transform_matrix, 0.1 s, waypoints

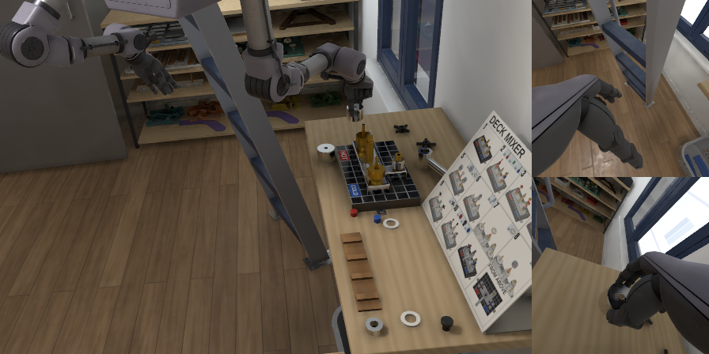R 495 -209 99, 0 0 -100, 96 28 0, 45, tips 15 17 124, 23 77 125, 5 78 125, -11 40 59, -27 38 54. L 158 250 219, 9 -53 -84, -70 -63 33, 96, tips 15 12 123, 26 -105 124, 5 -106 125, -16 -106 122, -40 -102 103. Base. Camera -828 -941 867, 63 54 -56, 60 -80 -10
right matrix: -0.279 0.960 0.004 0.495 0.960 0.279 -0.002 -0.209 -0.003 0.004 -1.000 0.099; gripper: 0.045; thumb: 0.015 0.017 0.124; index: 0.023 0.077 0.125; middle: 0.005 0.078 0.125; ring: -0.011 0.040 0.059; little: -0.027 0.038 0.054
left matrix: 0.705 -0.703 0.089 0.158 -0.562 -0.632 -0.534 0.250 0.432 0.326 -0.841 0.219; gripper: 0.096; thumb: 0.015 0.012 0.123; index: 0.026 -0.105 0.124; middle: 0.005 -0.106 0.125; ring: -0.016 -0.106 0.122; little: -0.040 -0.102 0.103
base: 0.000 0.000 0.000

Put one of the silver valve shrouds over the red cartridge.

right matrix: -0.276 0.961 0.004 0.447 0.961 0.276 -0.002 -0.245 -0.003 0.003 -1.000 0.151; gripper: 0.031; thumb: 0.017 0.039 0.119; index: 0.022 0.065 0.123; middle: 0.005 0.067 0.122; ring: -0.011 0.041 0.058
left matrix: 0.703 -0.706 0.088 0.159 -0.568 -0.631 -0.528 0.249 0.428 0.321 -0.845 0.218
